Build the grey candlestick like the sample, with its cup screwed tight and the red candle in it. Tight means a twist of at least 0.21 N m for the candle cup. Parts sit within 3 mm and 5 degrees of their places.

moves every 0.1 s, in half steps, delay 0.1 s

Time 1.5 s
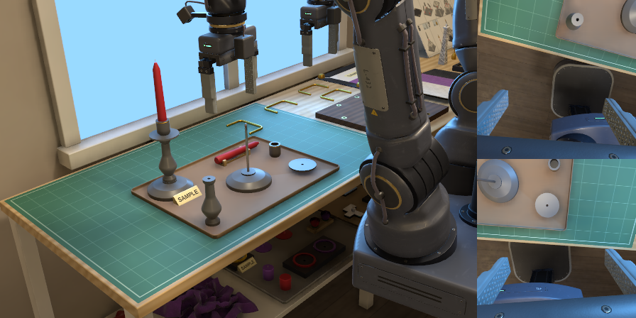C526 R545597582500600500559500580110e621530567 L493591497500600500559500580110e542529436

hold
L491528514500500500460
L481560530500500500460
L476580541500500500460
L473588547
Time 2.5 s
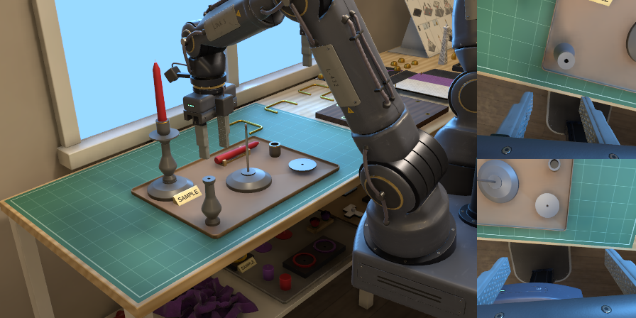C526 R545597582500600500559500580110e621530567 L482626514501600499559500580053e525533455

L479556535
L489530520
hold
hold
L501498499
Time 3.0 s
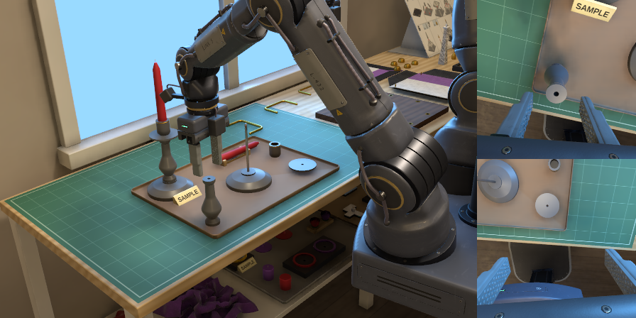C526 R545597582500600500559500580110e622530567 L478636521500600500559500580053e517538465

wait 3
L503496497
hold
hold
L503500500
hold
L501512499500500500488
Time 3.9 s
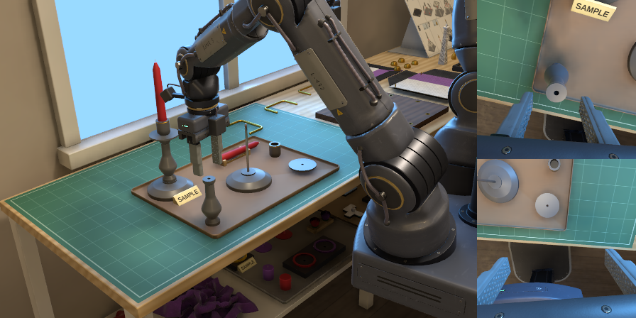C526 R545597582500600500559500580110e621530567 L478636521500600500559500580053e517538465

L501534499
L501548499
L500552500
L501544499
L501530499
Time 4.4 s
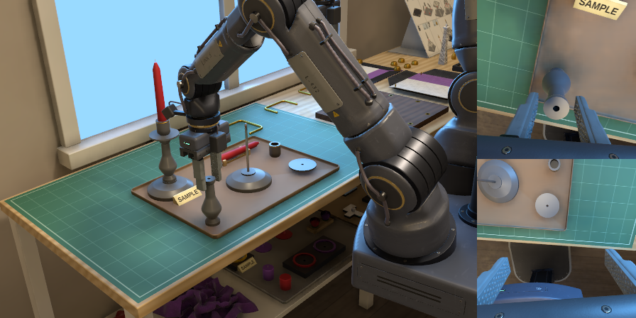C526 R545597582500600500559500580110e621530567 L478647521501600500559500580041e514541468

L500516500501500501500
hold
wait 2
L503498500500500500480
hold
hold
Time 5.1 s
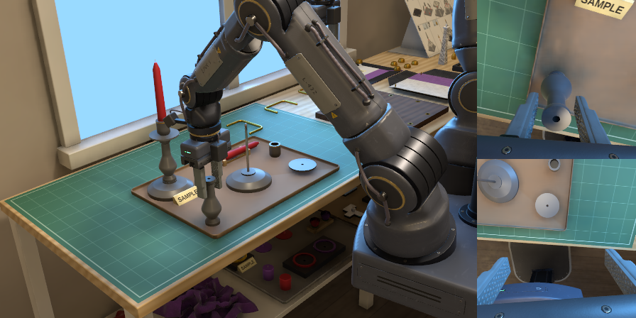C526 R545597582500600500559500580110e621530567 L478650521500600500559500580041e512542470

L501498499
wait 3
L501498499500500500494
hold
hold
L506470509
L511438520
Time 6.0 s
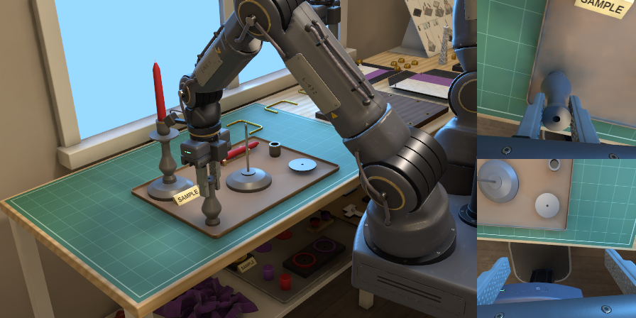C526 R545597582500600500559500580110e621530567 L478650521500600500559500580027e512542470

L520418537
L527414550
L529412558
L529416561
L531420565
